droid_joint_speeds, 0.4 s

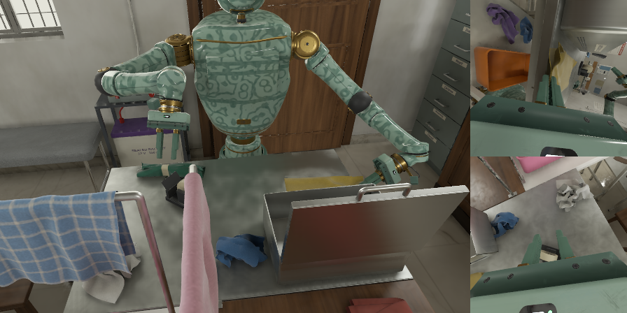R joints 92 47 -74 110 90 -110 102, 586 -236 238, 57 -11 -81, -14 -99 4, 30. L joints 32 44 -7 55 139 -108 19, 506 395 14, 25 -83 -49, 0 -51 86, 3. Torso joints 291. Base. Camera 1332 -43 769, -81 0 -59, 2 100 -3

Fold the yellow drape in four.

[0.00, 0.00, 0.00, 0.00, 0.00, 0.00, 0.00, 0.72, -0.21, 0.18, -0.01, 0.80, -0.36, 0.35, 0.40, 0.97, 0.000, 0.000, 0.000, 0.000]
